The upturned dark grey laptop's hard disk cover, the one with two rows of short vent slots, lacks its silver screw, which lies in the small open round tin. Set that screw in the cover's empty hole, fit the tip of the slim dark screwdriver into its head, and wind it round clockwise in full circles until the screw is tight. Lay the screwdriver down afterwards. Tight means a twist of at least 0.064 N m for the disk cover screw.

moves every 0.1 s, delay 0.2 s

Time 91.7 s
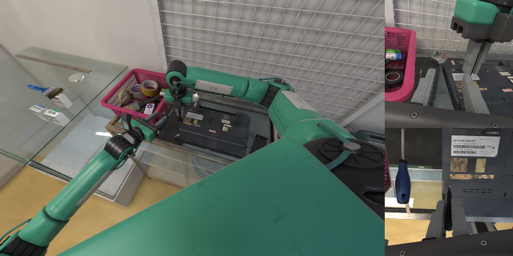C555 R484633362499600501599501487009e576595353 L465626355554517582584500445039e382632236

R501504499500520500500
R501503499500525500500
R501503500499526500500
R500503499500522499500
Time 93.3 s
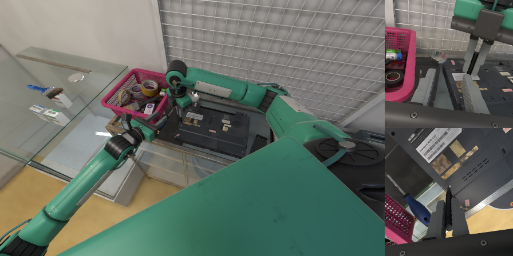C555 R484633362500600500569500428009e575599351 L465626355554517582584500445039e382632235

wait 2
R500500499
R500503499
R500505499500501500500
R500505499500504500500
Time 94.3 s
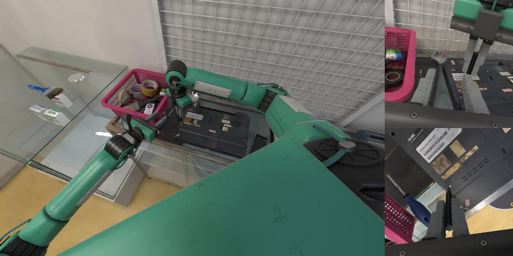C555 R484633363500600501563501422009e574600351 L465626355554517582584500445039e382632236

hold
hold
R500503499
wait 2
R500503499500503500500
R500503499500510500500
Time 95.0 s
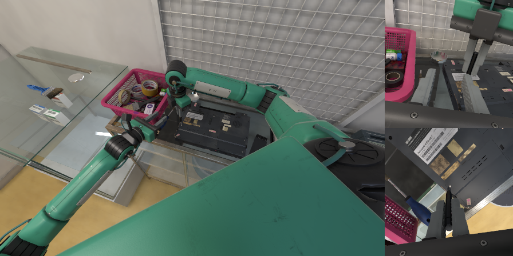C555 R484633363500600500560500420009e574600351 L465626355554517582584500445039e382632236

R500503499500517500500
R500504499500520500500
R501504499500520500500
R501504499500520500500
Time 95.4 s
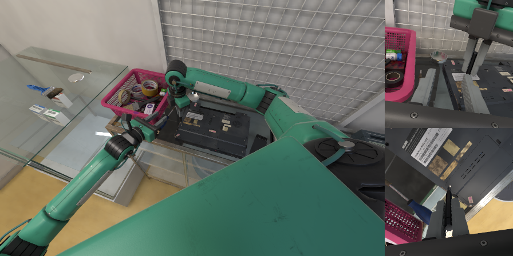C555 R484633363500600500546500411009e574601350 L465626355554517582584500445039e382632236

R501503499500518500500
R501503499500510500500
hold
R501503498500501500500
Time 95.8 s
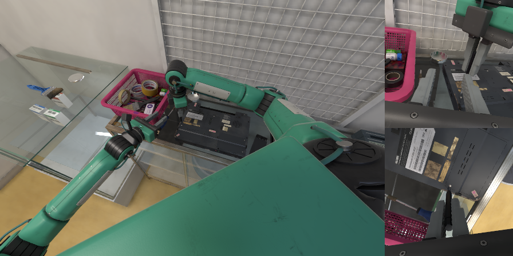C555 R484633363500600501521501402009e573603349 L465626355554517582584500445039e382632236

hold
hold
R500503499
R500499499500500500500
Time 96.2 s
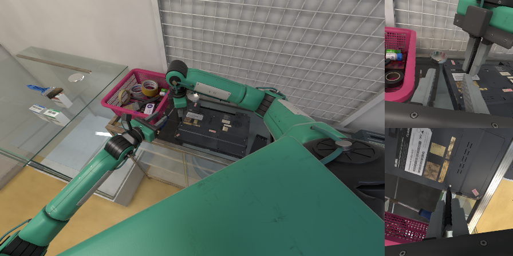C555 R484633363499600501520501402009e574603349 L465626355554517582584500445039e382632236

R501497499
R501496499500493500500
R499496498500472499500e502481509
R499498497500453499500e504475511
R500499498500446500500
R501499498500444500500
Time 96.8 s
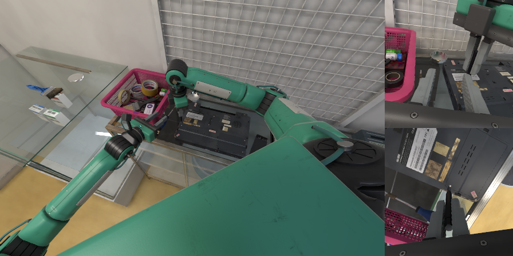C555 R484632362500600501546501411009e575597352 L465626355554517582584500445039e382632235

R500498499500444500500
R499499499500444499500
R500499499500444500500
R501499498500444500500
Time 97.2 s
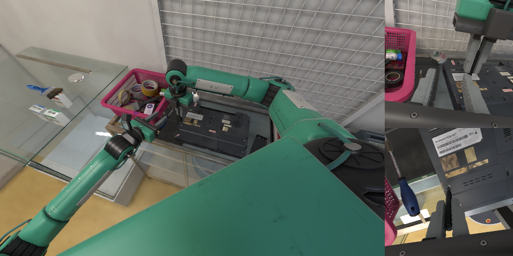C555 R484632362500600500597500474009e576592353 L465626355554517582584500445039e382632235

R501499497501444500500
R500500497501450500500
R500500498500472500500
R500500499500491500500
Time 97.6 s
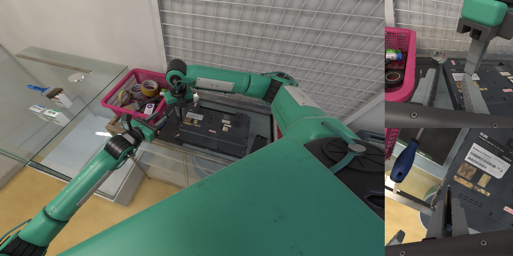C555 R485632362500600500589500545009e577589354 L465626355554517582584500445039e382632235

R500501499
R500500499500500500500
hold
hold
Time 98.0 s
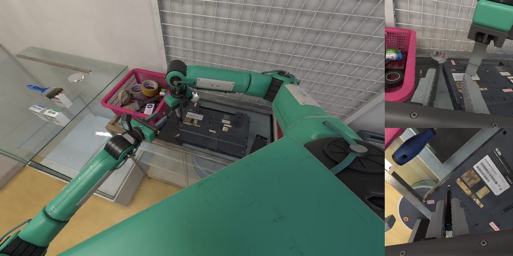C555 R485633362500600501575500566009e577588355 L465626355554517582584500445039e382632235

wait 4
R500500499
hold
R500500498
hold
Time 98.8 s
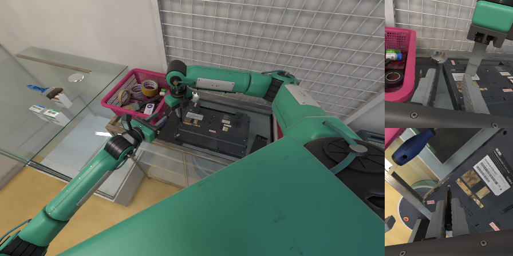C555 R485633362500600500575500566009e577588355 L465626355554517582584500445039e382632235

R501500498
hold
R500499499
hold
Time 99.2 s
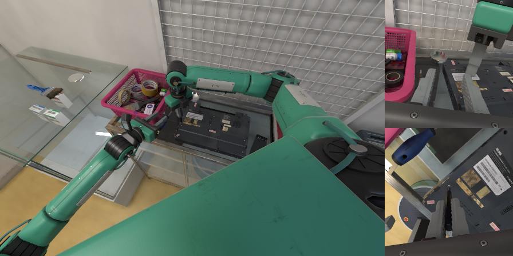C555 R485633362499600500575500566009e578588355 L465626355554517582584500445039e382632235

hold
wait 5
R500502499
R500504499
R500506499500503500500
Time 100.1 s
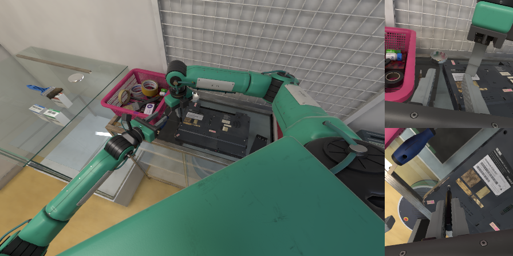C555 R485633362500600500575500566009e577588355 L465626355554517582584500445039e382632235

R500505499500507500500
R500504499500509500500
R500504499500510500500
hold
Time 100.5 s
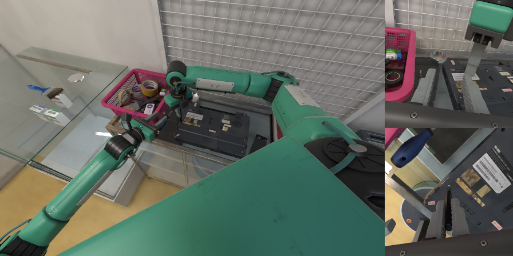C555 R484633362500600500580500560009e577589355 L465626355554517582584500445039e382632236

R501503499500503500500
hold
hold
hold
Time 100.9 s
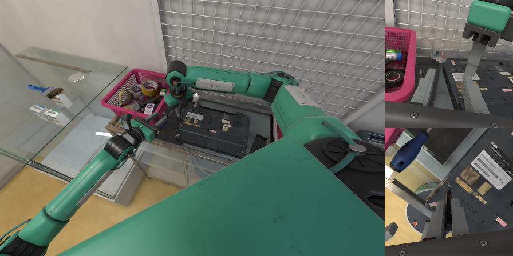C555 R485633362499600500583500555009e577589355 L465626355554517582584500445039e382632236

R500494499
R500487499499501500500
R498476502494504503500
R497470503489507506500
R495478504486509507500
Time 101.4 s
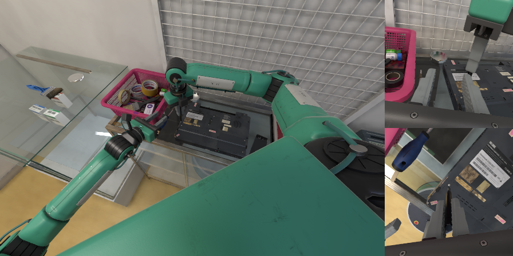C555 R484628362498600497585504553009e577587355 L466626355554517582584500445039e382632235

R491492504485509506500
R488502502485509506500
R486505501485509506500
R485505499486509506500
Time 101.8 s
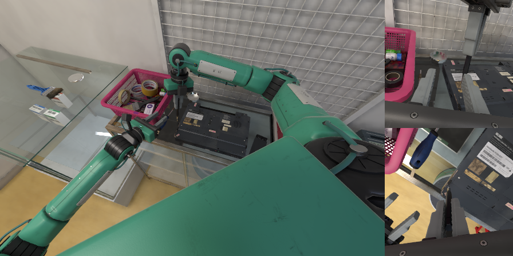C555 R481623364487596476590522538009e577589355 L465626355554517582584500445039e382632235

R485506499486508506500
R486507499485509506500
R487506498485509506500
R486501493489507505500
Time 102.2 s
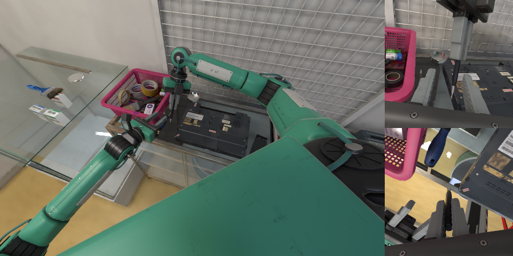C555 R474626365475587458591536520009e574594353 L466626355554517582584500445039e382632235

R485495488493504503500
R485487482
R487484481
R492489487500500500500
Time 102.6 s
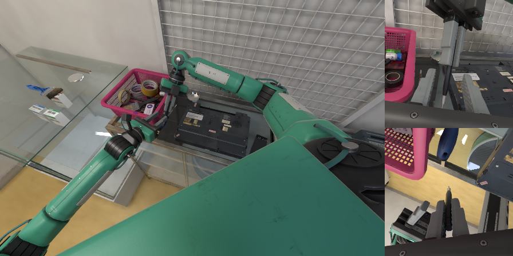C555 R468625360467580450590542508009e571597352 L465626354554517582584500445039e382632235

hold
hold
hold
hold
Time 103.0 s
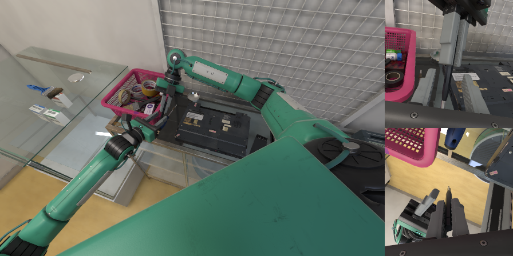C555 R466622357467580450590542508009e570597353 L466626355554517582584500445039e382632235

hold
R501499498 L500499498500500500485
R501499498 L500499499500500500460
L500499499
hold
